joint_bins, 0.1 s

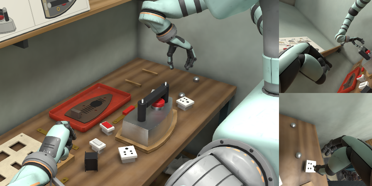R joints 118 75 -113 94 -124 134 -61, 477 -383 140, 0 1 -100, -71 -71 -1, 36, tips 13 15 104, 20 64 105, 6 64 105. L joints 33 79 -35 125 14 24 47, 450 131 166, 33 -78 -53, -20 48 -85, 0, tips 18 -37 67, 15 -39 104, 5 -37 62. Torso joints 174. Base. Camera -43 596 650, 50 -72 -49, -82 -58 3

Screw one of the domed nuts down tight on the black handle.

116 130 130 129 125 112 129 116 128 128 128 128 128 128 128 128 128 128 128 128 128 128 128 128 0 128 128 128 128 128 128 128 128 128 128 128 128 128
